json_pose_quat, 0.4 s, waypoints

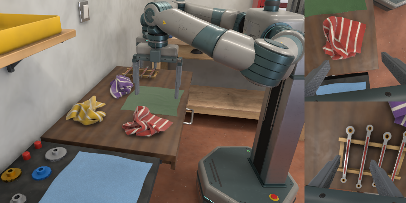R 607 -224 869, 0 0 -100, 98 -21 0, 73. L 573 393 976, 1 0 -100, -98 21 -1, 128. Base. Camera 594 1177 1333, -1 -89 -45, -100 1 1
{"right": {"position": [0.607, -0.224, 0.869], "rotation": [0.001, 0.779, 0.627, 0.000], "gripper": 0.073}, "left": {"position": [0.573, 0.393, 0.976], "rotation": [0.002, -0.627, 0.779, -0.002], "gripper": 0.128}, "base": [0.000, 0.000, 0.000]}

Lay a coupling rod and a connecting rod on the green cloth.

{"right": {"position": [0.606, -0.225, 0.836], "rotation": [0.001, 0.779, 0.627, -0.001], "gripper": 0.068}}
